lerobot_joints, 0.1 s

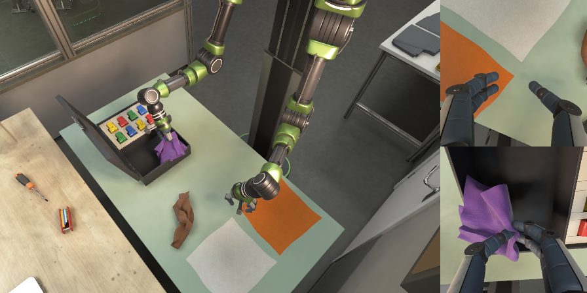R joints -2 16 82 40 -95 96, 566 -134 966, 0 0 -100, 0 -100 0, 0, tips 0 -7 144, 12 6 145, -12 7 146. L joints 22 11 88 39 -92 102, 539 334 967, 0 0 -100, 50 -87 0, 50, tips 0 34 146, 12 -33 147, -12 -33 147. Torso joints 791. Base. Camera 932 592 2084, -39 -39 -83, -74 68 3
{"right_j1.pos": -1.8, "right_j2.pos": 15.8, "right_j3.pos": 81.9, "right_j4.pos": 40.1, "right_j5.pos": -94.5, "right_j6.pos": 96.2, "right_grip.pos": 0, "right_thumb_x.pos": 0.0, "right_thumb_y.pos": -6.9, "right_thumb_z.pos": 143.8, "right_index_x.pos": 11.5, "right_index_y.pos": 6.1, "right_index_z.pos": 145.3, "right_middle_x.pos": -11.5, "right_middle_y.pos": 7.0, "right_middle_z.pos": 145.8, "left_j1.pos": 22.3, "left_j2.pos": 11.5, "left_j3.pos": 88.1, "left_j4.pos": 39.3, "left_j5.pos": -92.3, "left_j6.pos": 102.0, "left_grip.pos": 40, "left_thumb_x.pos": 0.0, "left_thumb_y.pos": 34.4, "left_thumb_z.pos": 145.8, "left_index_x.pos": 11.5, "left_index_y.pos": -32.7, "left_index_z.pos": 146.7, "left_middle_x.pos": -11.5, "left_middle_y.pos": -32.6, "left_middle_z.pos": 146.8, "t1.pos": 790.6, "forward.pos": 0.0, "left.pos": 0.0, "turn_left.pos": 0.0}

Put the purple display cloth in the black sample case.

{"right_j1.pos": 1.0, "right_j2.pos": 15.8, "right_j3.pos": 79.3, "right_j4.pos": 40.0, "right_j5.pos": -94.3, "right_j6.pos": 92.4, "right_grip.pos": 0, "right_thumb_x.pos": 0.0, "right_thumb_y.pos": -5.7, "right_thumb_z.pos": 143.7, "right_index_x.pos": 11.5, "right_index_y.pos": 5.2, "right_index_z.pos": 145.3, "right_middle_x.pos": -11.5, "right_middle_y.pos": 5.9, "right_middle_z.pos": 144.5, "left_j1.pos": 22.3, "left_j2.pos": 11.5, "left_j3.pos": 88.1, "left_j4.pos": 39.3, "left_j5.pos": -92.3, "left_j6.pos": 102.0, "left_grip.pos": 40, "left_thumb_x.pos": 0.0, "left_thumb_y.pos": 34.3, "left_thumb_z.pos": 145.9, "left_index_x.pos": 11.5, "left_index_y.pos": -32.7, "left_index_z.pos": 146.7, "left_middle_x.pos": -11.5, "left_middle_y.pos": -32.6, "left_middle_z.pos": 146.8, "t1.pos": 790.6, "forward.pos": 0.0, "left.pos": 0.0, "turn_left.pos": 0.0}
